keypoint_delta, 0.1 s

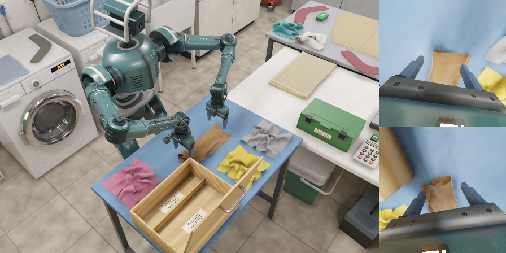R -73 1220 1026, 0 100 1, -74 0 67, 87. L 97 1220 1216, 0 100 -1, 75 -1 -67, 90. Base. Camera 2084, -3 72 70, 100 4 0

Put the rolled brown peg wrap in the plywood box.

R502522500497500502504500496 L498522499501500499501500499 B500500500
